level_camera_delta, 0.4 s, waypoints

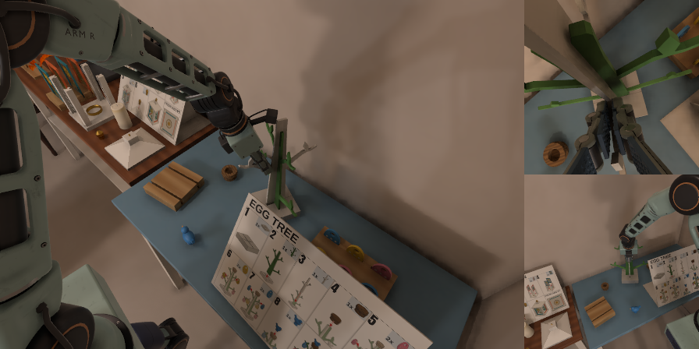R 13 567 513, 38 91 16, 37 1 -93, 5. Base. Camera 780, 1 76 65, 100 -1 0

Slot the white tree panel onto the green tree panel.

R500514500500500500495 B500500500
